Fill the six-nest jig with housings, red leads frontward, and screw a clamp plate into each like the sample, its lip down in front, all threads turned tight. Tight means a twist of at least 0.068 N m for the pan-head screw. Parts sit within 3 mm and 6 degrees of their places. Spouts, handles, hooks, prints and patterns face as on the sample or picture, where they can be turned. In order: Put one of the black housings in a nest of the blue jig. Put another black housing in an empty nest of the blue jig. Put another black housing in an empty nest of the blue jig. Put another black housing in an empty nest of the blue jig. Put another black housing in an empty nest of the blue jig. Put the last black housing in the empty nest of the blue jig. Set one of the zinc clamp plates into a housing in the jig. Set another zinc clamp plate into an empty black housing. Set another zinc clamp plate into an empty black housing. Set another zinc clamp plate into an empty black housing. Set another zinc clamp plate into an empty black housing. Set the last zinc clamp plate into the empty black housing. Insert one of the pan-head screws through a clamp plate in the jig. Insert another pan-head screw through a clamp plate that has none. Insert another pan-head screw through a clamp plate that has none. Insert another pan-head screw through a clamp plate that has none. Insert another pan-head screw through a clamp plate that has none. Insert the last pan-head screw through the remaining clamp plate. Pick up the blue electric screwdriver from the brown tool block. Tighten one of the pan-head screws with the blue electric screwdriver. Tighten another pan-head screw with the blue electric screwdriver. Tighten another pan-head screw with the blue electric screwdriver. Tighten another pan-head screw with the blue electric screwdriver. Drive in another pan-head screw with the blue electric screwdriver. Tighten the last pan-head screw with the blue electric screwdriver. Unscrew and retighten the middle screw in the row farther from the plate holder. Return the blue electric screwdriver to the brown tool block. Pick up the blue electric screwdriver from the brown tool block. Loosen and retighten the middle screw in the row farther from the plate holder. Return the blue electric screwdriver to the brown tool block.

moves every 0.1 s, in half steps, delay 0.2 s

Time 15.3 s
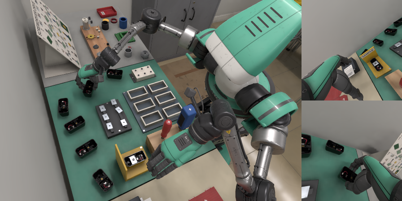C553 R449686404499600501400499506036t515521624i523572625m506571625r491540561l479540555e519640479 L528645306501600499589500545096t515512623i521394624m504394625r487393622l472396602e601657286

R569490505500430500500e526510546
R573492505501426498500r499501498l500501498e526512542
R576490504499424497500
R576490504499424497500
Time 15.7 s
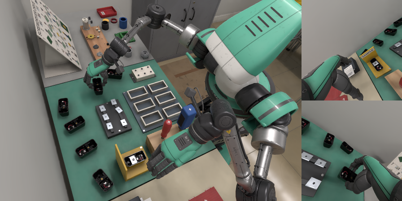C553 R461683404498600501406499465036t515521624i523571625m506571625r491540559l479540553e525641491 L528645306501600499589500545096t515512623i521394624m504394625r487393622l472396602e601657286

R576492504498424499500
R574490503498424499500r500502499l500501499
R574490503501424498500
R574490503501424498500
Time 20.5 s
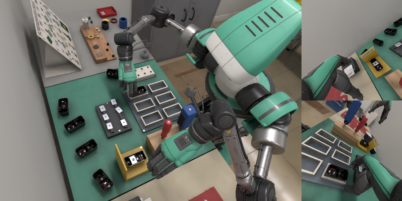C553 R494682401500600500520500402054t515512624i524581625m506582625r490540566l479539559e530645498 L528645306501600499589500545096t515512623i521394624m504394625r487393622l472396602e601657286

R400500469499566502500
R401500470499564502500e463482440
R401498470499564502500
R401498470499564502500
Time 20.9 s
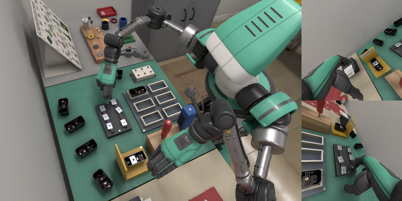C553 R473682394500600500474500403054t515512624i524581625m506582625r490540566l479539560e525643491 L528645306501600499589500545096t515512623i521394624m504394625r487393622l472396602e601657286

R401502470501564503500
R400500469501566503500
R402498468498566504500e467484390
R408498471498562504500e472486380
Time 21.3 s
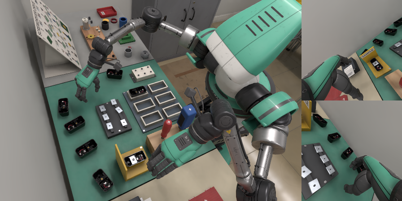C553 R451681388500600501433501426054t515512624i524581625m506582625r490540566l479539560e519639478 L528645306501600499589500545096t515512623i521394624m504394625r487393622l472396602e601656286

R413498473501558503500
R430504479501548503500
R452510485501536503500
R476514495501520503500
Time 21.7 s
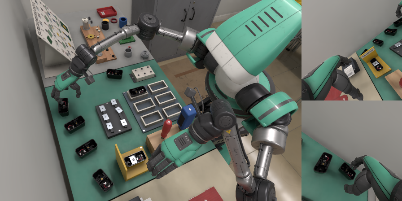C553 R431681381500600501408501461054t515512624i524581625m506582625r490540566l479539560e514635457 L528645306500600499589500545096t515512623i521394624m504394625r487393622l472396602e601656286

R496518500501508503500
R505516504
hold
R505502503
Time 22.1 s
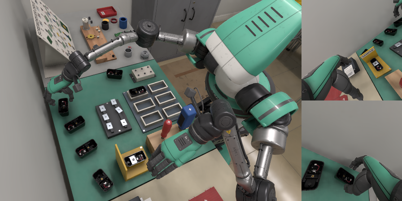C553 R425684379500600501404500474054t515512624i524581625m506582625r490540566l479539560e513636446 L528645306501600499589500545096t515512623i521394624m504394625r487393622l472396602e601656286

hold
hold
hold
R505506503
R504514502500502500500
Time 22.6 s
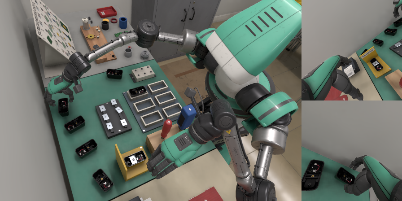C553 R425684379499600501404500473054t515512624i524581625m506582625r490540566l479539560e513637446 L528645306501600499589500545096t515512623i521394624m504394625r487393622l472396602e601656286

R504526502
R504532502
R505528503
R505518503
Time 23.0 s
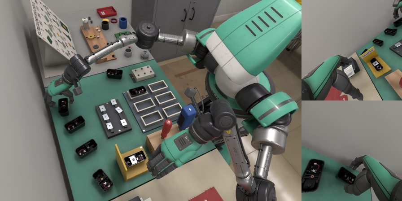C553 R425688379499600501403500474054t515512624i524581625m506582625r490540566l479539560e513638446 L528645306501600499589500545096t515512623i521394624m504394625r487393622l472396602e601656286

R507510504
hold
hold
hold
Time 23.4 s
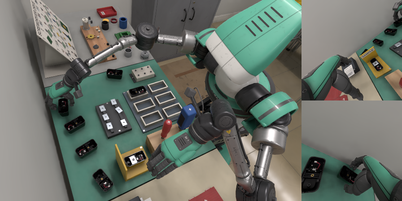C553 R425692379499600501403500474054t515512624i524581625m506582625r490540566l479539560e513640446 L528645306501600499589500545096t515512623i521394624m504394625r487393622l472396602e601656286

Rt500505500i500495500m500495500
hold
Rt500505500i500495500m500495500
Rt500504500i500495500m500495500
Rt500504500i500495500m500495500
Rt500504500i500495500m500495500
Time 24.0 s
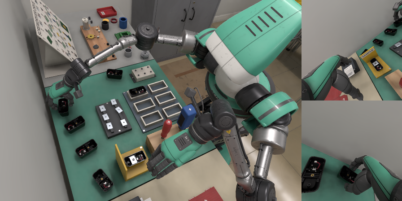C553 R425692379499600501403500474045t515516624i524577625m506577625r490540566l479539560e513640446 L528645306501600499589500545096t515512623i521394624m504394625r487393622l472396602e601656286

Rt500504500i500495500m500495500
Rt500501500i500499500m500499500
Rt501507499i499497500m500497499r500500499l500500499
Rt501514497i499494499m500494498r500500497l500500497
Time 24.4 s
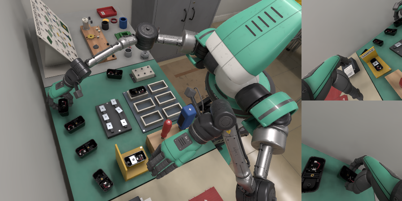C553 R424692379499600501403500474038t515519625i524572626m506572626r490540566l479539560e513640446 L528645306501600499589500545096t515512623i521394624m504394625r487393622l472396602e601656286

Rt501518496i499492498m500492497
Rr500500497
R505494503t501518496i499490498m499490497r500500497l501501497
R505484503
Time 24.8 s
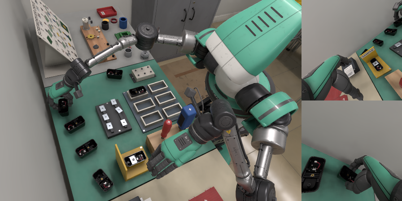C553 R425692379499600501403500474036t515521624i524572626m507572625r490540564l479539557e513640446 L528645306501600499589500545096t515512623i521394624m504394625r487393622l472396602e601656286

R513464504500504500500r500500497
R524444505500508500500r500500497l500500498e505478480
R547438505500518500500
R576452508500532500500r500501497l500500498
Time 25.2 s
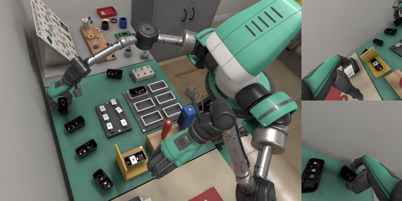C553 R425688379500600501403500475035t515521624i523571626m506571625r490540561l479540555e513639446 L528645306501600499589500545096t515512623i521394624m504394625r487393622l472396602e601656286

R597474512500542500500
R607490512500546500500
R613498511499548497500r499501499l500501499e505480503
R615500511499550497500e506482492
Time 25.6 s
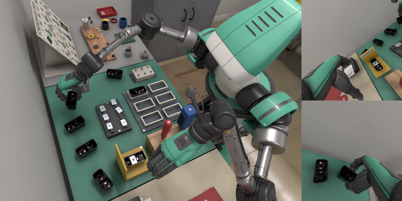C553 R438678380499600501400499496035t515521624i523571626m506571625r490541558l479540552e515630454 L528645306501600499589500545096t515512623i521394624m504394625r487393622l472396602e601656286

R615498511501550498500e504484482
R615500511501548498500r500502499l500501499e502488474
R615500511501548498500e502490474
R615498511501550498500e501490470
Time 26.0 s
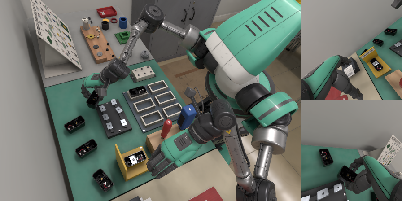C553 R462677383499600500405499531035t515521624i523571626m506571625r490541557l478541551e517624458 L528645306501600499589500545096t515512623i521394624m504394625r487393622l472396602e601656286

R615500510500550496500e509474460
R614500509500548496500e520452454
R613498511501548498500e526446451
R611498510501548498500e527452453
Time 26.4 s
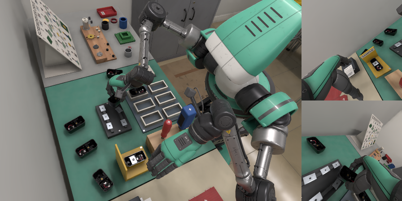C553 R486677385499600500422499563035t515521624i523571626m506571625r490543556l478542551e519619455 L528645306501600499589500545096t515512623i521394624m504394625r487393622l472396602e601657286

R598502510501542498500e523466458
R576504508501534498500e512484466
R551510505499522497500e500502473
R528518502499512497500
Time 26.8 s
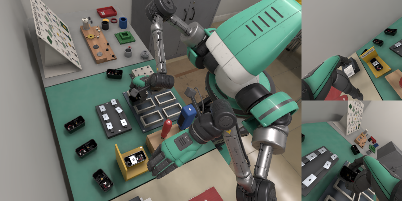C553 R508677387498600500447499585035t515521624i523571626m506571625r490543556l478542551e526607448 L528645306501600499589500545096t515512623i521394624m504394625r487393622l472396602e601657286

R513518502
R504512500
hold
R504502500501500498500
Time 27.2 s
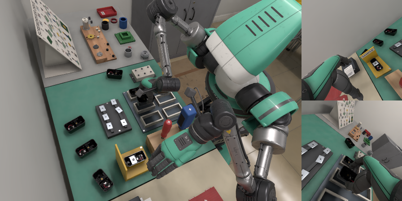C553 R514679388499600500456500590035t515521624i523571626m506571625r490543556l478542551e526607446 L528645306501600499589500545096t515512623i521394624m504394625r487393622l472396602e601656286

R504500502
hold
hold
hold
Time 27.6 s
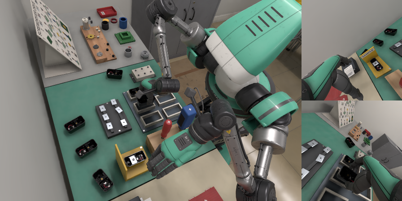C553 R514680388500600501456499590035t515521624i523571626m506571625r490543556l478542551e526607446 L528645306501600499589500545096t515512623i521394624m504394625r487393622l472396602e601656286

R502510501500498500500
R500522500
R500532500503498499500
R502536501
R502530501
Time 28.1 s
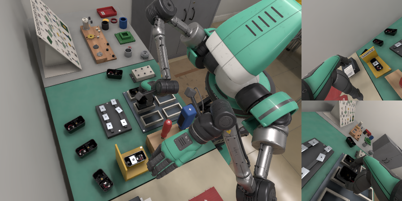C553 R514683388500600501456499590035t515521624i523571626m506571625r490543556l478542551e525608445 L528645306501600499589500545096t515512623i521394624m504394625r487393622l472396602e601656286

R502520501
R504510502
hold
Rt500518496m500491498
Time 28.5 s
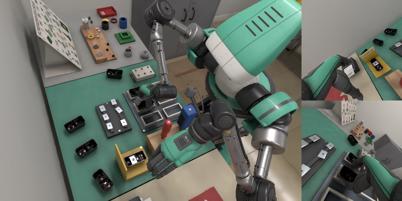C553 R514689388501600502455498589035t515521624i523571626m506571625r490543556l478542551e524611443 L528645306501600499589500545096t515512623i521394624m504394625r487393622l472396602e601656286

hold
Rt500514497i500493498m500493498
Rt501505499i500498499m500498499
Rt501499500i500501500m500500499
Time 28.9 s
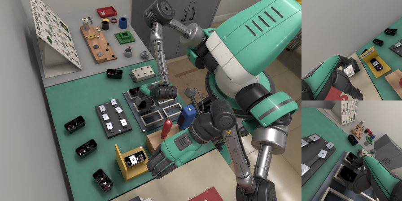C553 R514689388500600502455499589035t514521624i523571626m506571626r490543556l478542551e524611443 L528645306501600499589500545096t515512623i521394624m504394625r487393622l472396602e601656286

Rt501499500i500501500m500501500
Rt500498500i500502500m500502500
Rt500498500i500503500m500503500
Rt500495500i500507500m500506500r500499501l500499501
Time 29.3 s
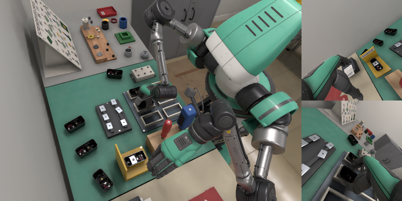C553 R514689388500600502455499589039t515519624i524572625m506573625r490543556l478542551e524611443 L528645306501600499589500545096t515512623i521394624m504394625r487393622l472396602e601656286

Rt500494500i500508500m500508500r500499502
R502502501m500506500r500498506l501498505
Rr500499504l501499504
Rr500497504l501498504
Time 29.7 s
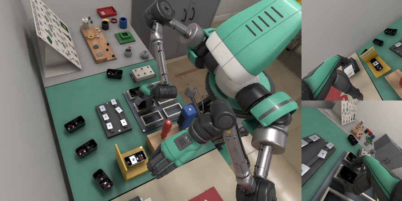C553 R514689388500600502455499589051t515514624i524580625m506580625r490542557l478541552e524611443 L528645306501600499589500545096t515512623i521394624m504394625r487393622l472396602e601656286

Rr500498503l500499505
Rr500499503
Rr500500502
Rr500500502
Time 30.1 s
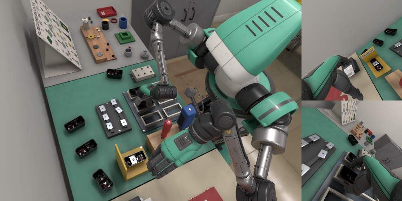C553 R514689388500600502455499589054t515512624i524581625m506581625r490539563l479538558e524611443 L528645306501600499589500545096t515512623i521394624m504394625r487393622l472396602e601656286

Rr500501501
Rr500501501
R502498501t500498500i500503500m500503500r500501501
R504490502t500492500i500508500m500508500
R503480504t500487500i500513500m500514500
R495470511500494500500t500483500i500515500m500517500
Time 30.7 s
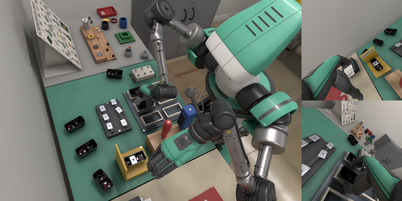C553 R514688388500600502455498589057t515511624i524583625m506583625r490540566l478539560e524611443 L528645306501600499589500545096t515512623i521394624m504394625r487393622l472396602e601656286

R486466520500488500500e505492522
R473476538500476500500i500507500e502496541
R460492554499466502500e497508565
R446498569499458502500i500501500e499516589
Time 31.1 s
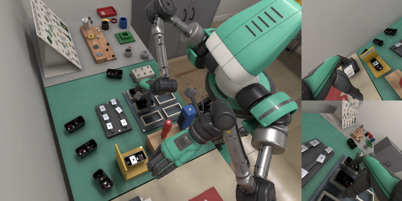C553 R512682390500600502449499586091t515493624i524599625m506600626r490540566l478539560e525608447 L528645306501600499589500545096t515512623i521394624m504394625r487393622l472396602e601657286

R439500579500450500500e498540608
R436500582500446500500e499566620
R435500584500446500500e507586622
R435500584502448501500e519596616
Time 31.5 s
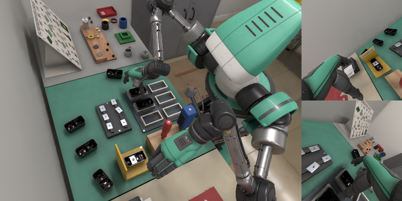C553 R499681405500600501424500565093t515493624i524601625m506601625r490540566l478539560e526611468 L528645306500600499589500545096t515512623i521394624m504394625r487393622l472396602e601657286

R435500584501448503500e532600603
R437500583501450503500e543588585
R442500578501454503500
R451504563499462502500
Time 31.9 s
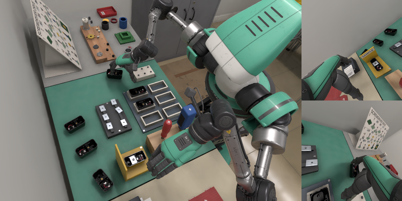C553 R485681422500600501405500531093t515493624i524601625m506601625r490540566l478539560e532631496 L528645306500600499589500545096t515512623i521394624m504394625r487393622l472396602e601656286

R466508548500470500500
R481514526502484501500
R495518511501494503500
R501514503
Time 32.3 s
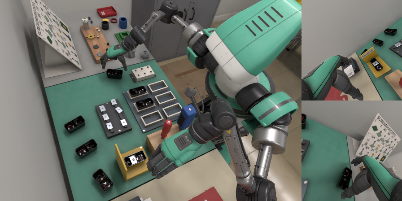C553 R475682434500600501400500505093t515493624i524601625m506601625r490540566l478539560e542644509 L528645306500600499589500545096t515512623i521394624m504394625r487393622l472396602e601656286

R504508502
hold
hold
hold
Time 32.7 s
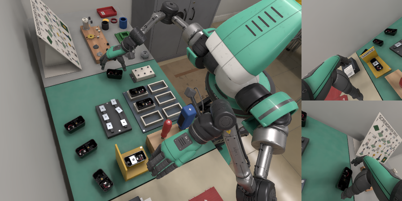C553 R475685435499600501400499504093t515493624i524601625m506601625r490540566l478539560e543646510 L528645306501600499589500545096t515512623i521394624m504394625r487393622l472396602e601656286

R503506499498498499500
R503514499
R503524499501498498500
R503530499501496498500
R503526499
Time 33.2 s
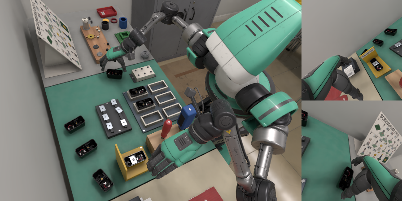C553 R475686434499600501400499503093t515493624i524601625m506601625r490540566l478539560e544646510 L528645306501600499589500545096t515512623i521394624m504394625r487393622l472396602e601656286

R504518502
R504510502
hold
hold
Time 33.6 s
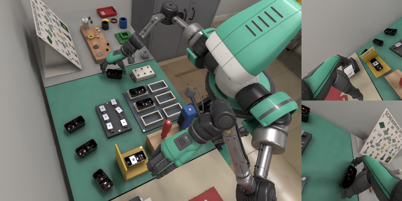C553 R475691434500600501400500501093t515493624i524601625m506601625r490540566l478539560e544647510 L528645306501600499589500545096t515512623i521394624m504394625r487393622l472396602e601656286

hold
Rt500505500i500495500m500495500
hold
Ri500496500
Rt500504500i500496500m500495500
Rt500505500i500496500m500495500
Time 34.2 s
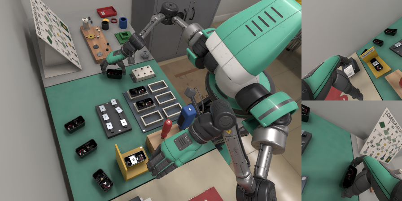C553 R475691434500600501400500501085t515497625i524597626m506597625r490540566l478539560e544647510 L528645306501600499589500545096t515512623i521394624m504394625r487393622l472396602e601656286

Rt501500500i500496500m500495500
Rt500499500i500499500m500495500
Rt500505501i500499500m500499500
Rt500514501i500496501m500497500r500500498l501501498
Rt500521501i499492501m500495500r500500497
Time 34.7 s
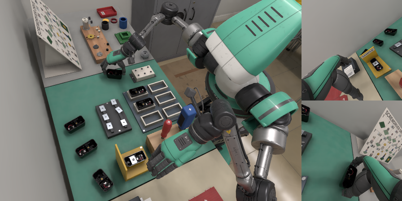C553 R475691434500600501400500501079t515498624i524592625m506592625r490540566l478539560e544647510 L528645306501600499589500545096t515512623i521394624m504394625r487393622l472396602e601656286

R504494502t500519500m500492499l501501497
R504484502i499491500m500491499r500500497
R504464502499496502500t501516500r500500497l500500498
R506440501499490502500l500500498
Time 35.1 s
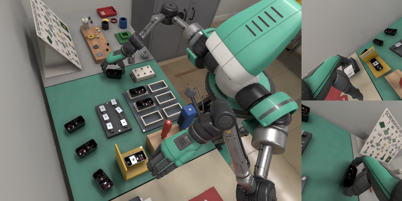C553 R475691434500600501400500501075t515502625i524593626m506592626r490540563l479540557e544647510 L528645306501600499589500545096t515512623i521394624m504394625r487393622l472396602e601656286

R519430498500474500500r500500497l500500498
R530436493500450500500
R540458491500432500500t501517500r500501497l500501498
R543482490500426500500
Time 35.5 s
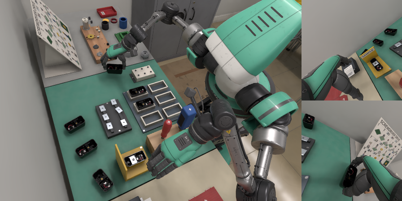C553 R476680434499600500400499492075t515502625i524592625m506592625r490540560l479540555e545647511 L528645306501600499589500545096t515512623i521394624m504394625r487393622l472396602e601656286

R543496490500424500500
R543502490500422500500r499501498l500501498
R546502489500422500500
R546502489500422500500
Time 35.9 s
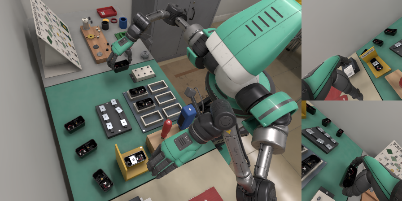C553 R484674431499600501418499443075t515502625i524592625m506592625r490541558l479541553e551651515 L528645306501600499589500545096t515512623i521394624m504394625r487393622l472396602e601656286

R546502489501420498500r500502499
R544502488501420498500
R544502488499422497500
R544502488499422497500
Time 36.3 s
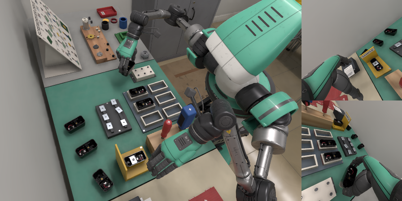C553 R494674429498600500463500407075t515502625i524592625m506592625r490542556l478542551e553652515 L528645306501600499589500545096t515512623i521394624m504394625r487393622l472396602e601656286

R546502489500422500500
R546502489500422500500
R544502488501420498500e445460462
R544500488503420499500e445454458 Le496500503
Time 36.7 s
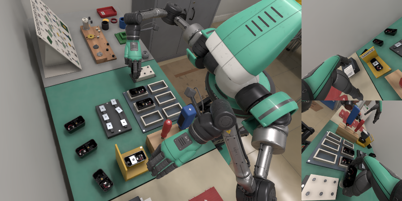C553 R502674426499600499520499402075t515502625i524592625m506592625r490543556l478542551e548648513 L528645306501600499589500545096t515512623i521394624m504394625r487393622l472396602e601656286

R546500489502422501500e448454452
R543502490500424500500
R542500487501422498500
R546502489503422499500
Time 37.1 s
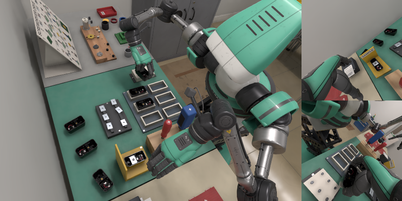C553 R512674423499600499571500430075t515502625i524592625m506592625r490543556l478542551e540641507 L528645306501600499589500545096t515512623i521394624m504394625r487393622l472396602e601656286

R546500489500422500500e454462440
R546500489500422500500
R541500489500426500500
R539502488500430500500e465468439
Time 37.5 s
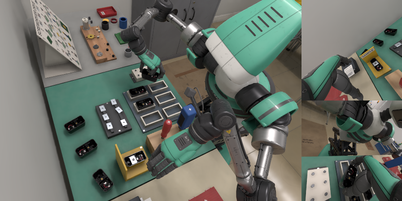C553 R521674421500600499598500480075t515502625i524592625m506592625r490543556l478542551e532635498 L528645306501600499589500545096t515512623i521394624m504394625r487393622l472396602e601656286

R536510491502440501500e470474443
R529520494502452501500e475484455
R520528496501468498500
R509528500
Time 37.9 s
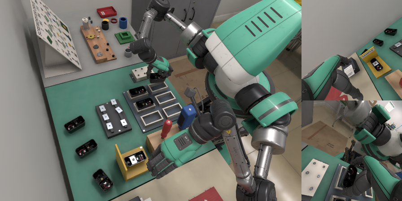C553 R528675418500600500595500532075t515502625i524592625m506592625r490543556l478542551e527629488 L528645306501600499589500545096t515512623i521394624m504394625r487393622l472396602e601656286

R504522502
R502512501
R502504501499500502500
hold
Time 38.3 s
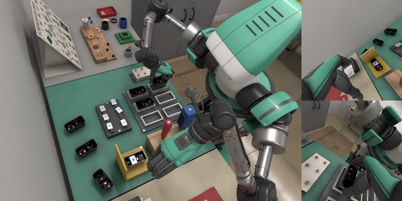C553 R531680418501600500589499545075t515502625i524592625m506592625r490543556l478542551e525629485 L528645306501600499589500545096t515512623i521394624m504394625r487393622l472396602e601656286

hold
hold
R501510503499498497500
R499520502497498496500t500516500i500491501
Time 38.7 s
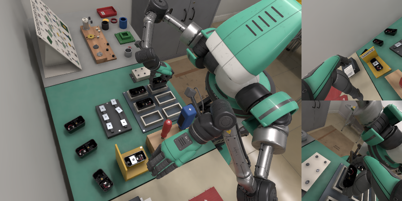C553 R531681417500600500589500545075t515502625i524592625m506592625r490543556l478542551e525629485 L528645306501600499589500545096t515512623i521394624m504394625r487393622l472396602e601656286

R499530502
R501532503
R504528502
R504518502
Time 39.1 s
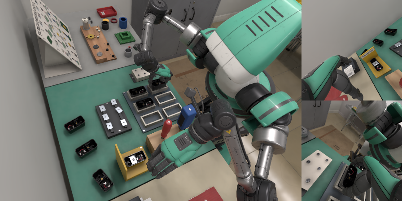C553 R530685418502600499589499546075t515502625i524592626m507592625r490543556l478542551e524631486 L528645306501600499589500545096t515512623i521394624m504394625r487393622l472396602e601656286

R502508501
R502504501
hold
hold
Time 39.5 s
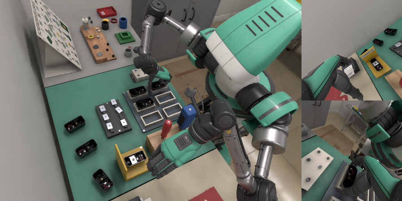C553 R530689418502600499589499546075t515502625i524592626m507592625r490543556l478542551e524633486 L528645306501600499589500545096t515512623i521394624m504394625r487393622l472396602e601656286

Rt500513501i500494501m499494500
Rt500504500i500498500m500498500
Rt500499500i500501500m500501500
Rt500499500i500501500m500501500
Rt500498500i500502500m500502500
Rt500498500i500502500m500502500
Rt500495500i500505500m500507500r500499501l500499501
